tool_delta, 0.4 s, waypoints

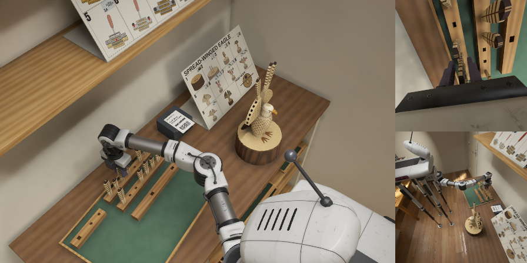R -313 1265 830, 0 100 0, 85 0 -52, 28. Base. Camera 2209, -1 78 63, 100 1 0

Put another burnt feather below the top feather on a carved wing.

R500499504500502500472 B500500500
